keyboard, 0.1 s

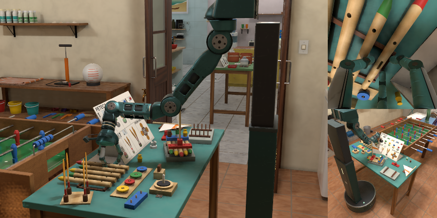R -252 639 1626, 0 100 0, 30 0 96, 42, tips 0 -30 152, 25 15 152, -25 15 152. Base. Camera 668, 0 23 97, 100 1 0

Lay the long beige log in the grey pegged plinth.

> x1 thumb 0 2 0 index -2 -1 0 middle 2 -1 0
